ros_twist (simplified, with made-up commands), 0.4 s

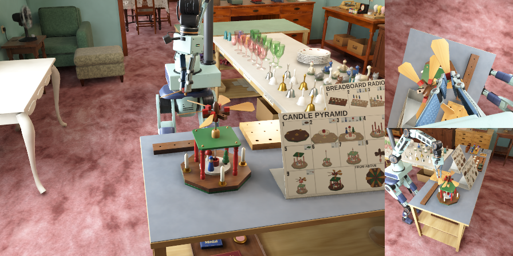R 617 -99 349, 8 -10 -99, -84 -54 -1, 13. Base. Camera 1824 -276 794, -88 14 -45, 17 99 -2

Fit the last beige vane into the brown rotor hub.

twist: {linear: {x: 0.072, y: 0.085, z: 0.046}, angular: {x: -0.01, y: 0.01, z: 1.30}}
gripper: {position: 0.006}
cmd_vel: {linear: {x: 0.000, y: 0.000}, angular: {z: 0.000}}
